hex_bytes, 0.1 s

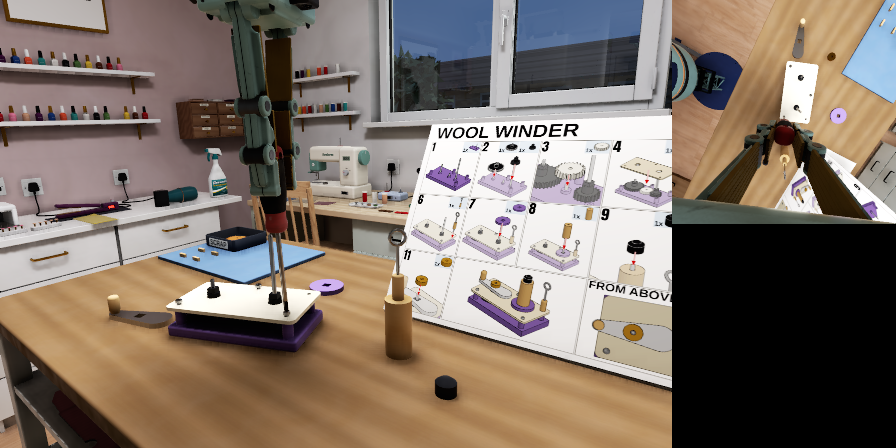R -74 49 500, 0 100 0, 33 0 94, 31. Base. Camera 270, -1 22 98, 100 4 0

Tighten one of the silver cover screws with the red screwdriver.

7FF80080A7FC7FA994FFF800800800
